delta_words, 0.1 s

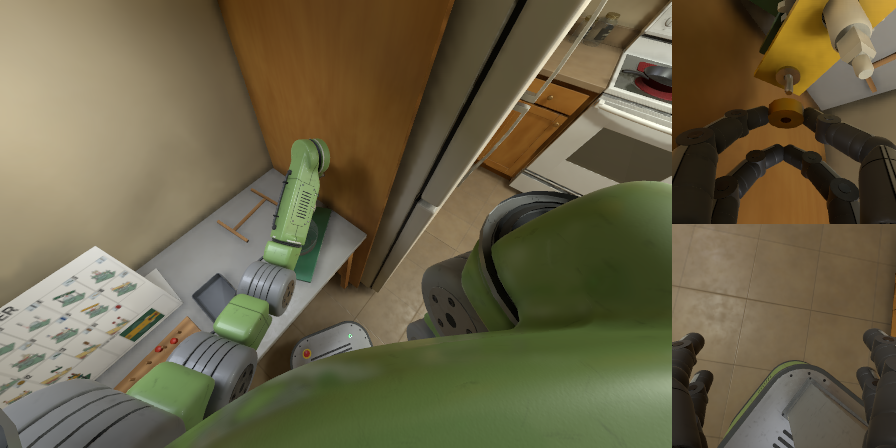R 313 1095 -169, 37 88 -29, -49 -8 -87, 126, tips 18 -74 147, 18 74 147, -18 74 147, -18 -74 147. L -102 583 536, -16 82 55, -96 0 -29, 22, tips 18 20 146, 18 -18 146, -18 -5 146, -18 6 146. Base. Head -20 60. Camera 1661, 0 87 50, 100 0 0

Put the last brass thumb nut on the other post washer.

R right 0i500500500m500500500r500500500 L left 1 down 2 close 15t500489496i500516494m500515493r500485493 B500500500
